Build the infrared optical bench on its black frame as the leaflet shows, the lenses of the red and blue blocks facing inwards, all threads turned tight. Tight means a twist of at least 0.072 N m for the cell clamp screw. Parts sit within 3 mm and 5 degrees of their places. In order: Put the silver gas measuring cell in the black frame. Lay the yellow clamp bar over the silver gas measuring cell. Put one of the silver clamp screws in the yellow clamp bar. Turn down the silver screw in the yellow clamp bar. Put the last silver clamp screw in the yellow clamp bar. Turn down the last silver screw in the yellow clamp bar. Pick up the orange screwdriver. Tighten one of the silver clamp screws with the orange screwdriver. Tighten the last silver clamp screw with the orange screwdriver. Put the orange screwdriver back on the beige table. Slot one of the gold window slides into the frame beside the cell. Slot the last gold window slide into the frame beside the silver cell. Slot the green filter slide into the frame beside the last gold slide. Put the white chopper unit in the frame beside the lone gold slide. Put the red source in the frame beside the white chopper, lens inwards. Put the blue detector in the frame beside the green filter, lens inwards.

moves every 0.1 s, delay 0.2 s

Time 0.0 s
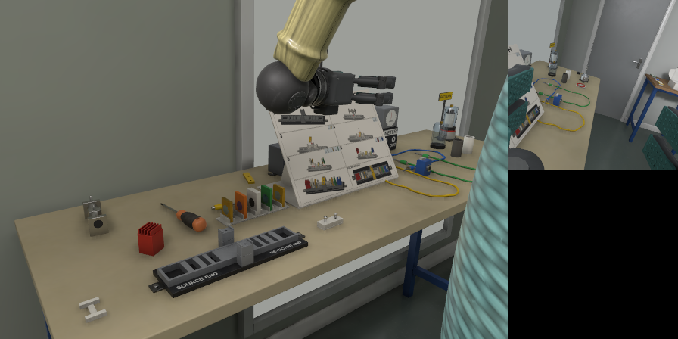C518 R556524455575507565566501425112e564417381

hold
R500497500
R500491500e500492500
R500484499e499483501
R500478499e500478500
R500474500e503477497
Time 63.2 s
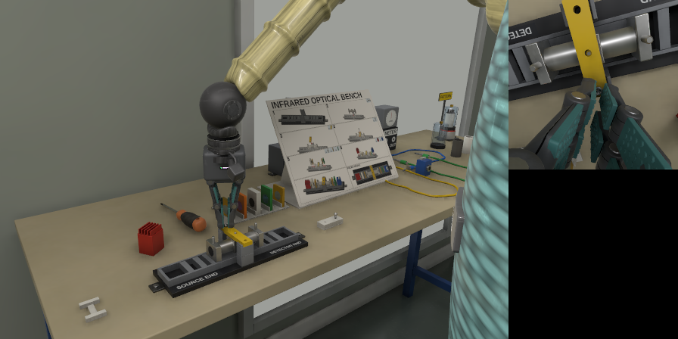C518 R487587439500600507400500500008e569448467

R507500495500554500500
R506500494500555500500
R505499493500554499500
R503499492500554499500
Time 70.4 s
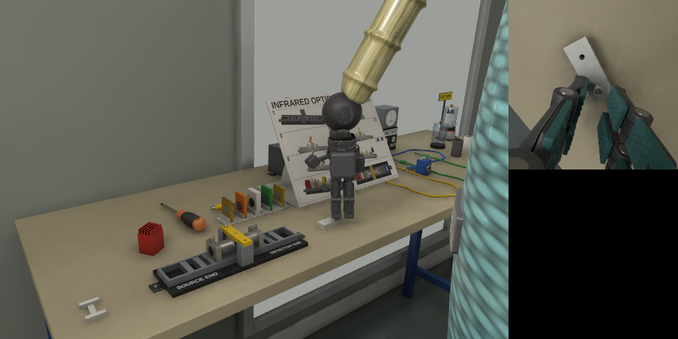C518 R553597470507600499513500599017e603432461

hold
R500500500500500500497
hold
hold
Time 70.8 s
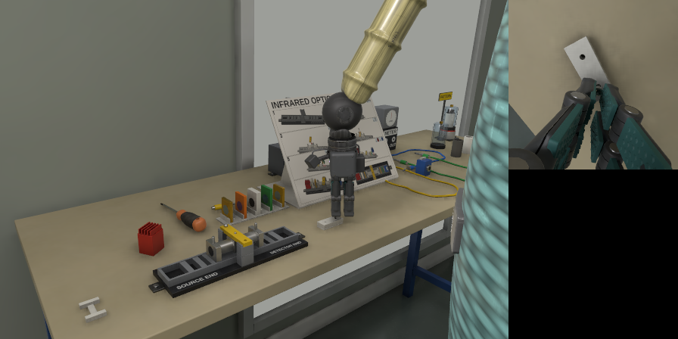C518 R553597470507600499513500599008e603432461

R500499499
hold
R501499499
R502500498
hold
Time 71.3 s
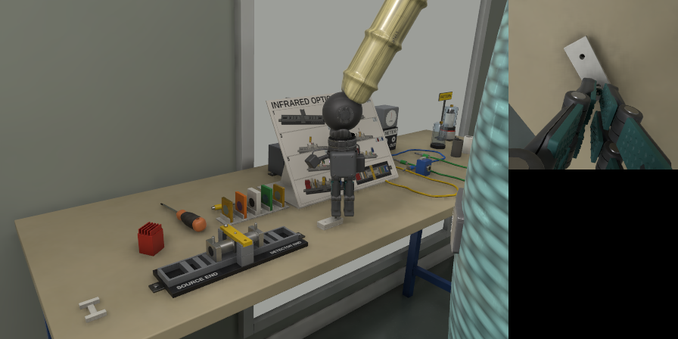C518 R553597470507600499513500599008e603432461

hold
R499485497500498500500e500487492
R495471494500493500500e495473483
R483471486499480501500e495478485
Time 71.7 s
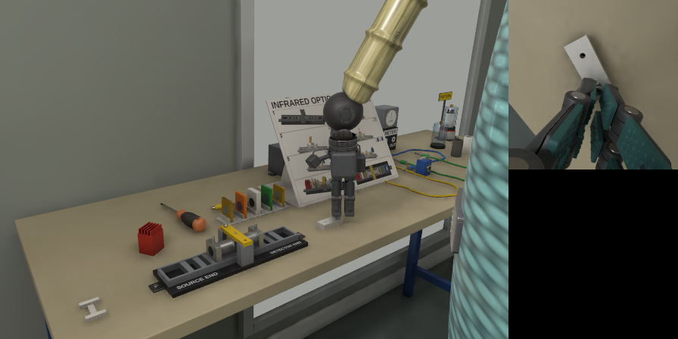C518 R554596470507600499513500599008e603432460

R472480477498467501500e500493495
R467488474499460501500e501503502
R466492476499459502500e499507505
R467494476498459502500
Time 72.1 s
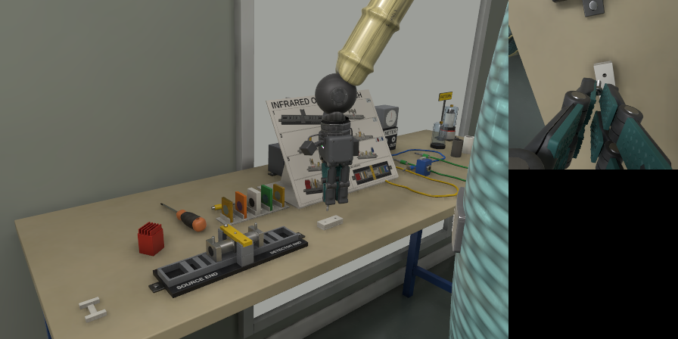C518 R545585463505600500477501597008e602424455

R467493475499459502500
R467492473500459502500
R466492473500459501500
R466492474500459501500
